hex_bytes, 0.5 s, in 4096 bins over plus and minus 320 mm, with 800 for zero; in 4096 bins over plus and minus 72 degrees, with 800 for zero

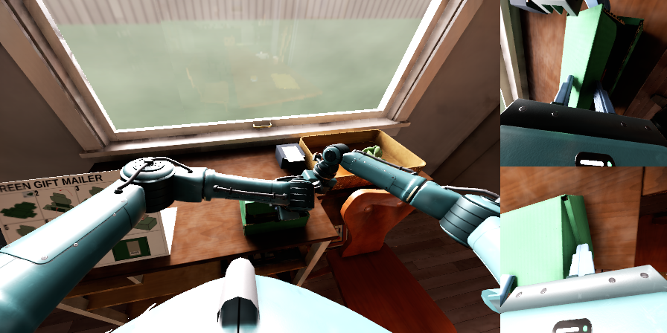R 204 531 410, -27 96 -5, 95 27 17, 0. L 92 480 361, -8 83 56, 13 56 -82, 37. Base. Camera 614, 0 67 74, 100 0 0

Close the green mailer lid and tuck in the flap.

800800800800800800FFE80289A8527AD804800AB3800800800
